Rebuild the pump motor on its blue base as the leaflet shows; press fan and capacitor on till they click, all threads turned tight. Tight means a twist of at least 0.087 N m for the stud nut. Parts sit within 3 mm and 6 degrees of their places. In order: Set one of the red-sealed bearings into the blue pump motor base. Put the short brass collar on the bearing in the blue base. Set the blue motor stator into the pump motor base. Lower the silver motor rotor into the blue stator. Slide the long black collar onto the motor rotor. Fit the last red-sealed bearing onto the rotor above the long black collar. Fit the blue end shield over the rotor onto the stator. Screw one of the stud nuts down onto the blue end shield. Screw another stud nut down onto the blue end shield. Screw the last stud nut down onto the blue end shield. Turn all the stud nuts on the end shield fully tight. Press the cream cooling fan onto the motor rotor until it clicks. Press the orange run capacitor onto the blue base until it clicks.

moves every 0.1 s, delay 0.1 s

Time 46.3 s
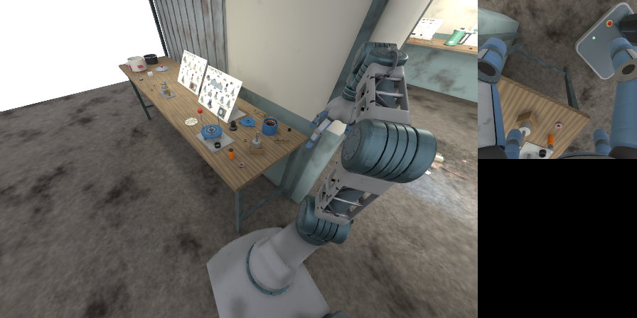C548 R585597365500600500408500460160t500407658i593500658m500593658r407500658e562549299

hold
R500497500
R500490500e500491500
R500484500e500482500
R500482500e500479499
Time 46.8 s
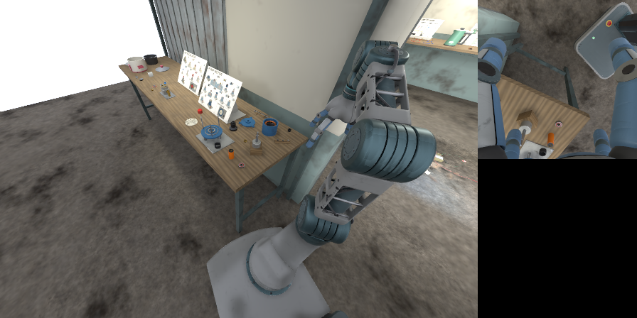C548 R585596365500600500408500460160t500407658i593500658m500593658r407500658e562550299

R500486500e500484500
hold
hold
hold
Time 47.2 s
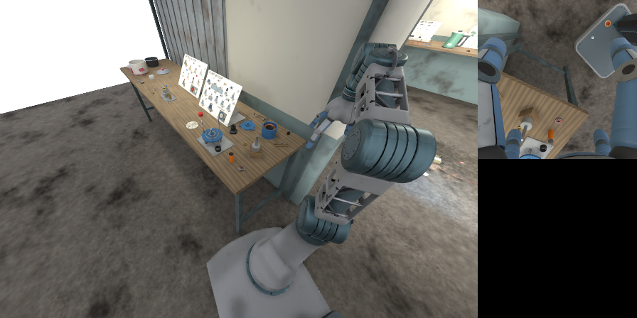C548 R585597365500600500408500460160t500407658i593500658m500593658r407500658e562548299

hold
hold
R487506503500509500500t500507500i493500500m500493500r507500500
R473514508500518500500t500512500i488500500m500488500r512500500
R461522515500526500500t500511500i489500500m500489500r511500500
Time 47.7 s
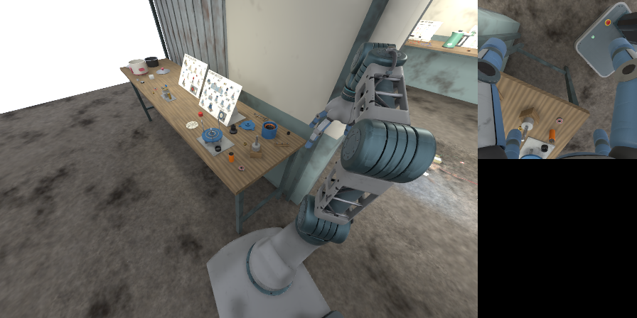C548 R583598366500600500407500464160t500408658i592500658m500592658r408500658e561549299

R457528520500531500500t500511499i489500499m500490499r510500499
R455532523500534500500t500511500i489500500m500489500r511500500
R454533523500535500500t500511500i489500500m500489500r511500500
R454534521500535500500t500512500i489500500m500489500r511500500
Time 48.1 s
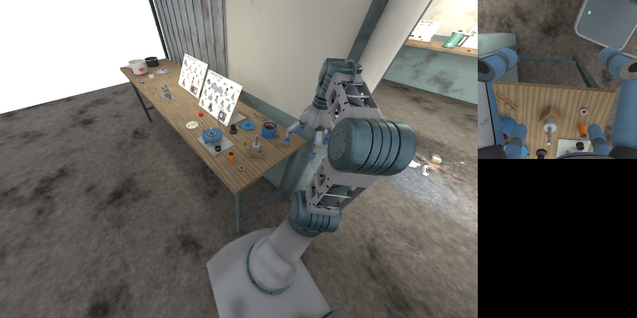C548 R566609373500600500400500506134t500424657i577500658m500577658r423500658e555548302

R455534520500534500500t500511500i489500500m500489500r511500500
R454534519501534501500t500512500i489500500m500489500r511500500
R454534518501535501500t500512500i489500500m500489500r511500500
R453534516501535500500t500512500i489500500m500489500r511500500
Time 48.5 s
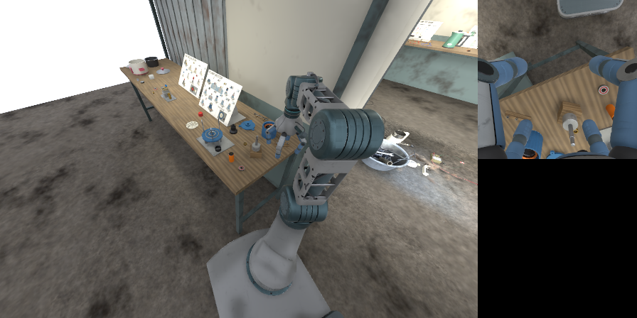C548 R547624382500600499416501554107t500439658i564500658m500564658r436500658e548548311

R452534515501534500500t500512500i489500500m500489500r511500500
R452533514501534501500t500512500i488500500m500488500r512500500
R452533513500535501500t500512500i488500500m500488500r512500500
R452532513500535500500t500512500i487500500m500487500r513500500
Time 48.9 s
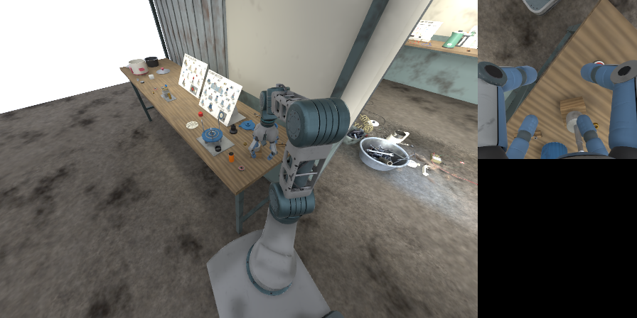C548 R527638388500600500452500588079t500454658i551500658m500552658r448500658e538549321

R453530513501533500500t500506500i487500500m500487500r513500500e474506528
R461524512501528500500t500504500i494500500m500494500r506500500
R471517511501521501500i495500500m500494500r506500500
R484509508501511501500t500507498i491500497m500491497r509500497
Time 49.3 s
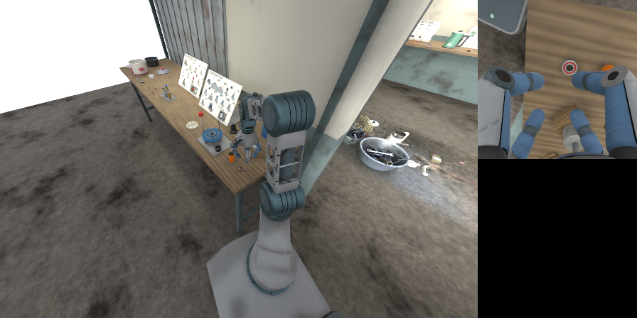C548 R508651393501600499497501600055t500464658i537500658m500538658r462500658e527552333

Rt500501499i498500499m500498499r502500499
Rt500499500
R501499500500500500500i502500501m500502501r498500501
R500500500
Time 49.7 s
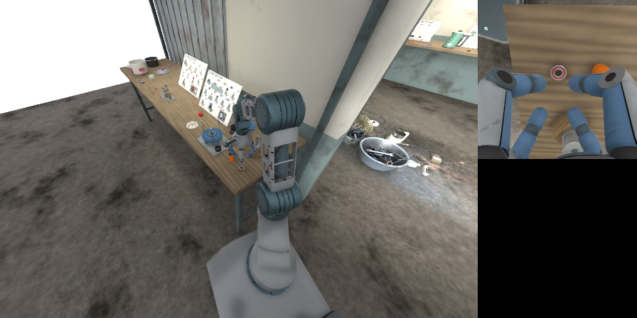C548 R504653395500600500507500600048t500467657i534500657m500534657r466500657e524552336

hold
R500506500
R499517500
R499528500
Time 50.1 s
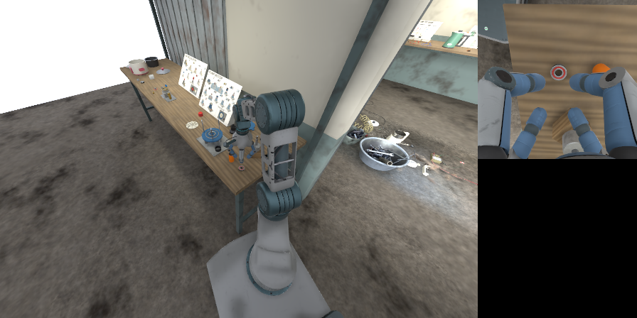C548 R504654395500600500507500600050t500466657i535500657m500534657r466500657e524553336

R499534500
R499533501
R499529501
R500524500
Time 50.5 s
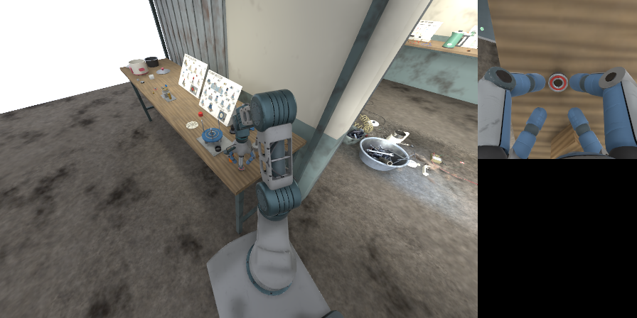C548 R503667395500600500507500600050t500466657i534500657m500534657r466500657e521556343

R500519500
R500516500
R500515500
R500511500
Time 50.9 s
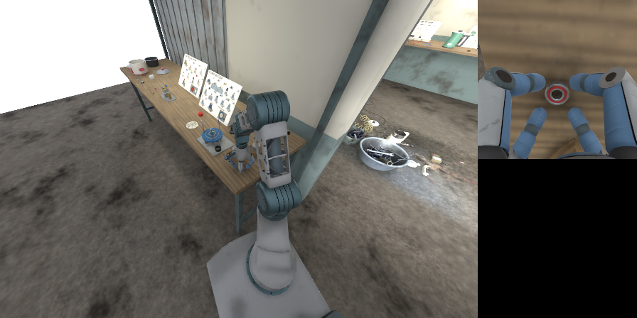C548 R503676395500600500507500600050t500466657i534500657m500534657r466500657e519559348

R500505500
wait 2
Rt500504500i496500500m500496500r505500500
hold
Rt500505500i496500500m500495500
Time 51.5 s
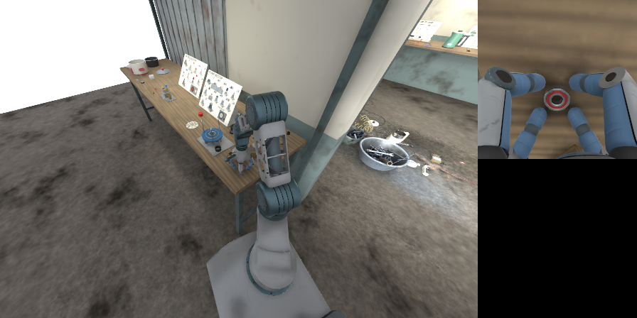C548 R503679396500600500507500600049t500466657i534500657m500534657r466500657e519560350

Rt500505500i496500500m500496500r505500500
Ri496500500m500496500r505500500
Rt500505500i496500500m500496500r505500500
Rt500505500i496500500m500496500r505500500
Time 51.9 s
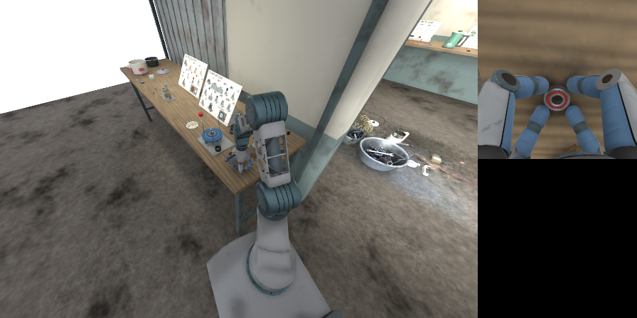C548 R503678396500600500507500600038t500472657i530500657m500529657r472500657e519560350

Rt500505500i496500500m500496500r505500500
Rt500505500i496500500m500495500r505500500
R500502500t500499500i496500500m500501500r500500499
Rt500507497i490500496m500489496r511500495
Rt500521488i470500482m500468481r532500481
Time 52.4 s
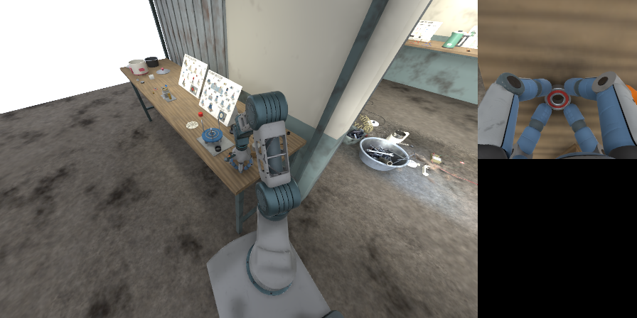C548 R503678396500600500507500600031t500476658i525500658m500526658r475500658e519560350

Rt500533478i455500465m500453464r547500464
Rt500535475i452500459m500450458r550500458
Rt500534477i452500461m500451459
Rt500527482i460500467m500458465r543500464
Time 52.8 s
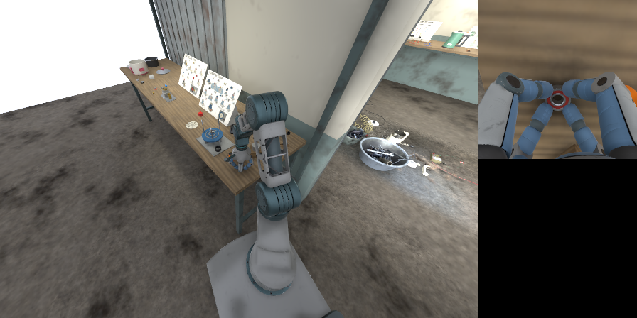C548 R503678396500600501507499600016t500484653i517500653m500518654r483500654e519560349

Ri459500465m500457464r543500463
Rt500528481
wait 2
R500505499
hold
R500503500
hold
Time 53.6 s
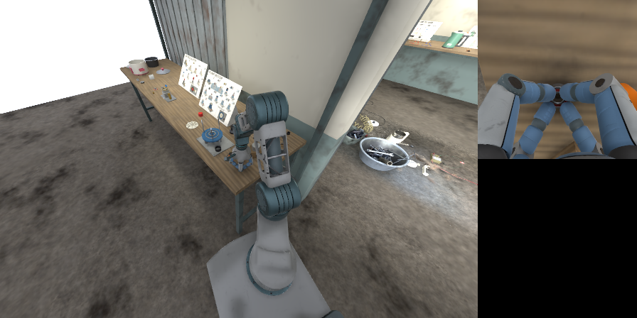C548 R503677396500600501507499600016t500484653i517500654m500518654r483500654e519559349

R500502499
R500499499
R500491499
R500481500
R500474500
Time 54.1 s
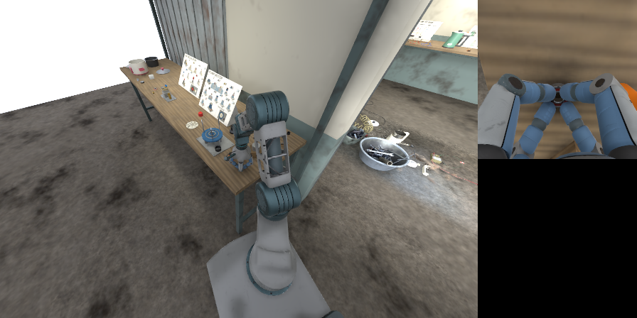C548 R503676395500600500507500600015t500484653i518500654m500518655r483500654e519559348

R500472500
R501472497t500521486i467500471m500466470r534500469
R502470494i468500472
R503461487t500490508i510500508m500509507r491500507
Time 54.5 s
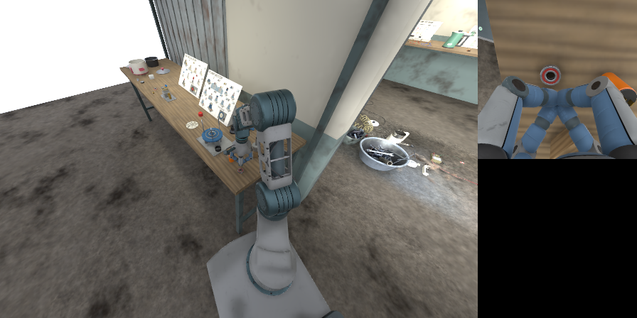C548 R503665395500600500507500600000t500491650i509500650m500509650r491500650e521555341

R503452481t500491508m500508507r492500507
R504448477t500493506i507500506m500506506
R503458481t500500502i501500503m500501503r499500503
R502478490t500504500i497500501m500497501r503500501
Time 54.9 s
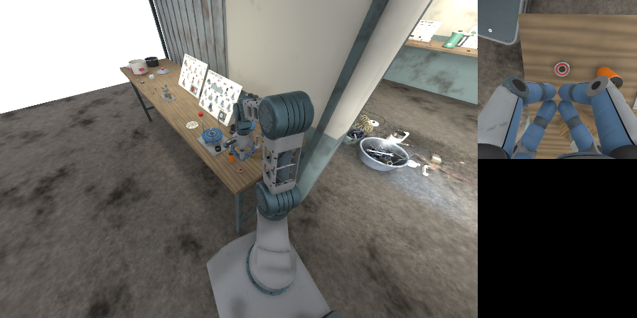C548 R504646388500600501507499600013t500483657i516500656m500516657r485500656e526550326

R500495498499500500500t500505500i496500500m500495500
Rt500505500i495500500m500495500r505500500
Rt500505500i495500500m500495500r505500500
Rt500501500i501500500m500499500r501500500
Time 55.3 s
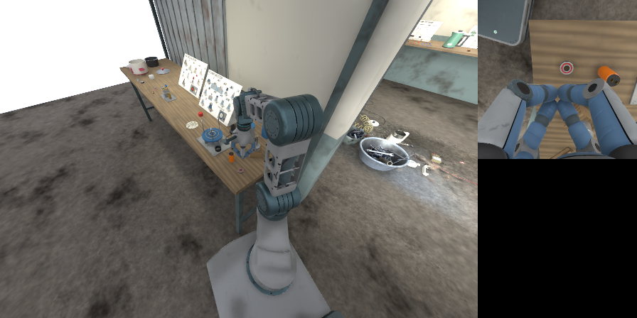C548 R505640385500600500507500600006t500488658i513500657m500512658r487500658e528549322

R497509505t500485499i514500499m500515499r485500499
R494521511t500480499i522500499m500523499r477500499
R493529514t500480500
R494530512r488500500
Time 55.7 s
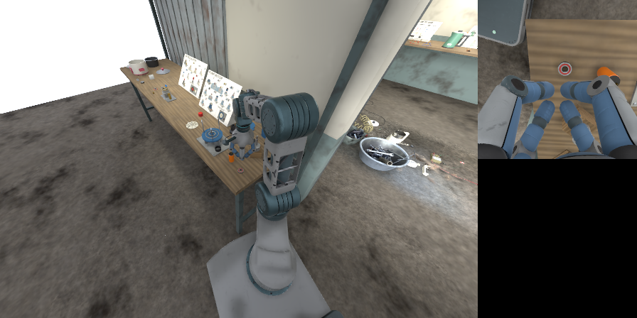C548 R504644388500600500507500600027t500477657i523500657m500522658r477500658e526550326

R496521507t500495500
hold
hold
hold
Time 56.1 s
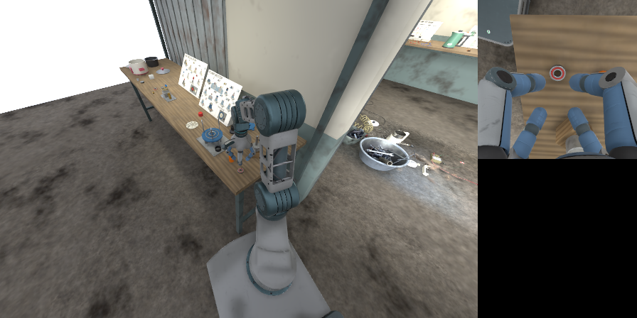C548 R502653391500600500507500600050t500466657i534500657m500534658r466500658e523551333

R500500500
R500504500
R500514500
R500524500
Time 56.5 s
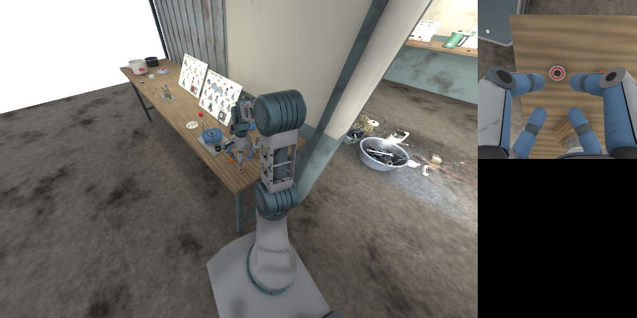C548 R502654391500600500507500600050t500466657i535500657m500535658r466500658e523551333

R500532500
R500535500
R500531500
R500525500
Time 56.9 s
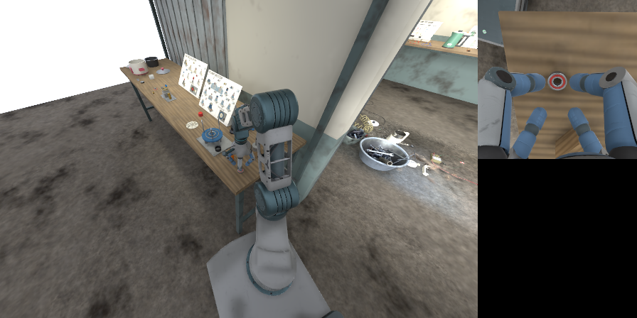C548 R502666391500600500507500600050t500466657i535500657m500535658r466500658e520554339

R500520500
R500518500
R500516500
R501513499
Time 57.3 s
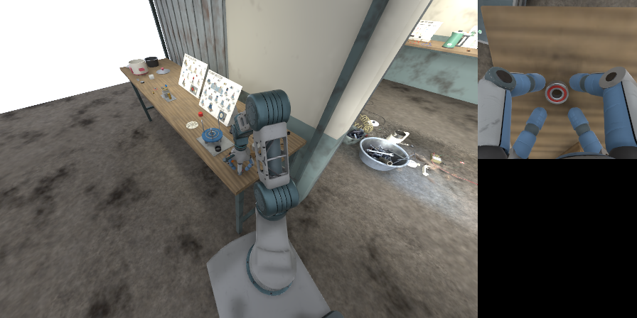C548 R502675391500600500507500600050t500466657i535500657m500535658r466500658e518557345

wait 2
R500501500
hold
Rt500502500i498500500m500498500r502500500
Rt500505500i496500500m500495500r505500500
Ri496500500
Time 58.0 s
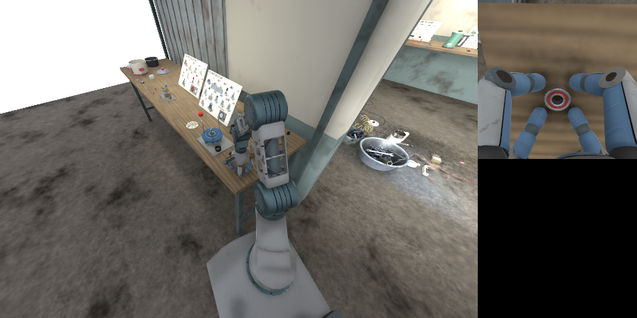C548 R502678391500600500507500600050t500466657i534500657m500534657r466500658e518558347

Rt500505500i496500500m500495500r505500500
Rt500505500i496500500m500495500r505500500
Rt500505500i496500500m500495500r505500500
Rt500505500i496500500m500495500r505500500
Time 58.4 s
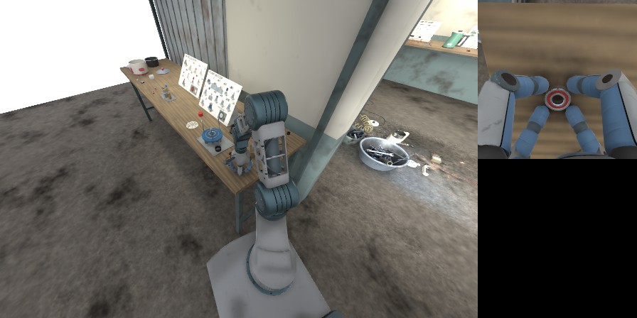C548 R502678391500600500507500600038t500472657i530500657m500529657r471500658e518558347

Rt500505500i496500500m500495500r505500500
Rt500501500i496500500m500495500r505500500
Rt500499500i496500501m500500499r501500500
Rt500504499i497500499m500495498r505500498
Rt500519491i475500487m500473486r527500486
Rt500531481i458500470m500456470r544500469
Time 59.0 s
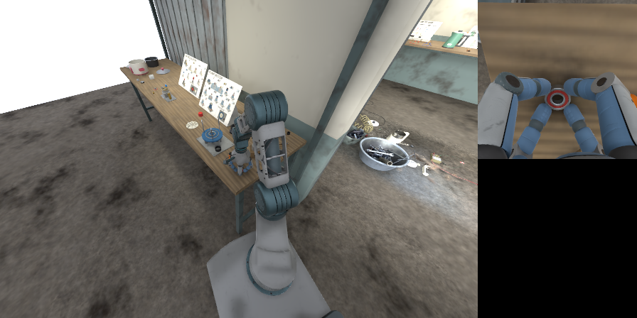C548 R502678391500600500507500600032t500475658i525500658m500526658r475500658e518558347

Rt500536474i451500458m500449457r551500456
Rt500535475i452500459r550500457
Rt500527481i460500466m500457464r542500464
Rt500528481i459500465m500457463r543500463
